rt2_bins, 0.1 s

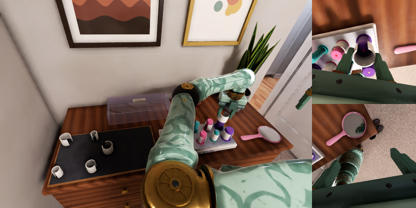R 495 -355 250, 0 0 -100, 0 -100 0, 110. L 527 -35 126, 0 0 -100, -11 -99 0, 44. Base. Camera -56 275 638, 77 4 -64, 10 -99 6

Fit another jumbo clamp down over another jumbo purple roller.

0 128 128 128 128 128 128 0 128 128 120 128 128 128 176 128 128 128
